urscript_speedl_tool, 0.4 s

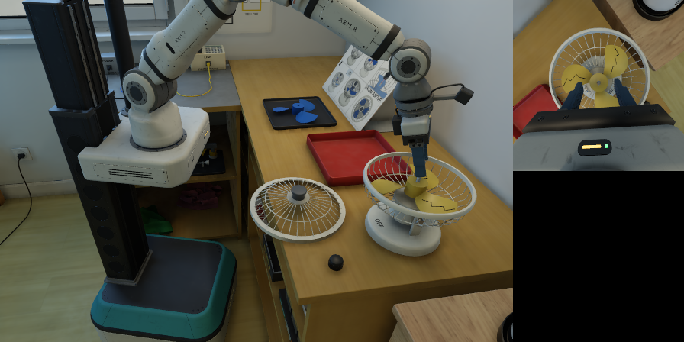R 362 431 644, 31 94 -14, -41 0 -91, 58. Base. Camera 630, 1 58 81, 100 -2 0

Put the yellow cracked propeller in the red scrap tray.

speedl(in_tool([-0.002, -0.001, 0.076, 0.00, 0.00, 0.00]), a=5)
rq_move(120)
set_base([0.000, 0.000, 0.000])
